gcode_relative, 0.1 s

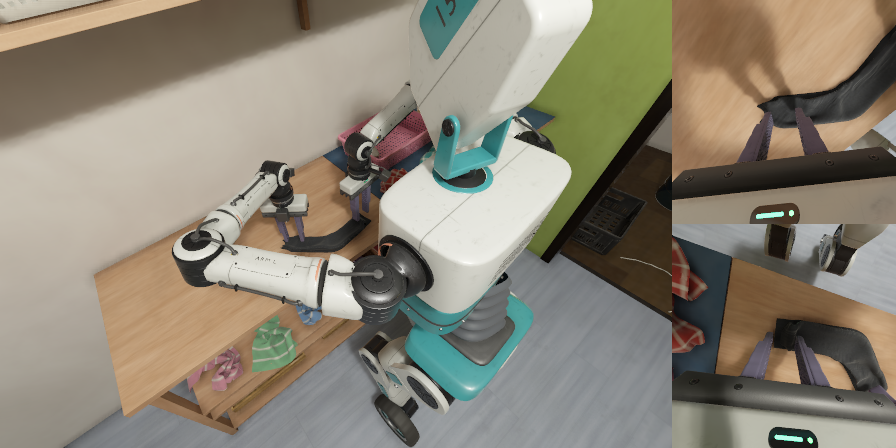R 389 -46 41, 1 0 -100, -9 100 0, 38. L 466 174 41, 1 -1 -100, -69 -72 0, 39. Base. Camera -118 419 773, 54 -38 -75, -66 -75 -9

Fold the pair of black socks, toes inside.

T1 G91 G1 X-0.2 Y-0.4 Z1.2 A0.0 B0.0 C0.0 S42.3
T2 G91 G1 X0.2 Y0.1 Z1.2 A0.0 B0.0 C0.0 S41.4
